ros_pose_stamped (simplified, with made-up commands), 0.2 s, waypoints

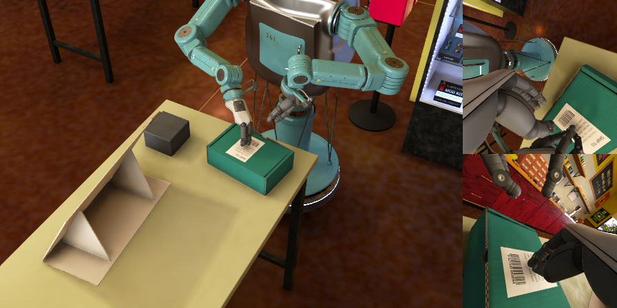R 569 149 97, 20 24 -95, 59 74 31, 0, tips 14 47 121, 24 49 125, 3 49 125. L 501 208 181, 51 -40 -76, 84 4 54, 32, tips 15 -23 124, 21 -70 126, 4 -71 125. Base. Camera 1659 935 1385, -56 -43 -71, -61 79 -1
right_pose: {position: {x: 0.5692, y: 0.1492, z: 0.0974}, orientation: {x: 0.326, y: 0.932, z: 0.148, w: 0.055}}
right_gripper: {position: 0.0000}
right_thumb: {thumb_x: 0.0136, thumb_y: 0.0471, thumb_z: 0.1215}
right_index: {index_x: 0.0235, index_y: 0.0489, index_z: 0.1253}
right_middle: {middle_x: 0.0032, middle_y: 0.0490, middle_z: 0.1248}
left_pose: {position: {x: 0.5007, y: 0.2083, z: 0.1813}, orientation: {x: 0.692, y: 0.634, z: 0.055, w: 0.342}}
left_gripper: {position: 0.0322}
left_thumb: {thumb_x: 0.0147, thumb_y: -0.0233, thumb_z: 0.1242}
left_index: {index_x: 0.0209, index_y: -0.0702, index_z: 0.1256}
left_middle: {middle_x: 0.0042, middle_y: -0.0707, middle_z: 0.1253}
base: {forward: 0.0000, left: 0.0000, turn_left: 0.000}

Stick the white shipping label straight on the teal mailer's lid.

right_pose: {position: {x: 0.5676, y: 0.1499, z: 0.0930}, orientation: {x: 0.327, y: 0.932, z: 0.146, w: 0.053}}
right_thumb: {thumb_x: 0.0145, thumb_y: 0.0536, thumb_z: 0.1176}
right_index: {index_x: 0.0222, index_y: 0.0429, index_z: 0.1226}
right_middle: {middle_x: 0.0031, middle_y: 0.0468, middle_z: 0.1232}
left_pose: {position: {x: 0.4936, y: 0.2796, z: 0.2024}, orientation: {x: 0.657, y: 0.672, z: 0.055, w: 0.337}}
left_gripper: {position: 0.0325}
left_thumb: {thumb_x: 0.0147, thumb_y: -0.0230, thumb_z: 0.1242}
left_index: {index_x: 0.0209, index_y: -0.0710, index_z: 0.1248}
left_middle: {middle_x: 0.0042, middle_y: -0.0708, middle_z: 0.1252}
base: {forward: 0.0001, left: -0.0001, turn_left: 0.000}
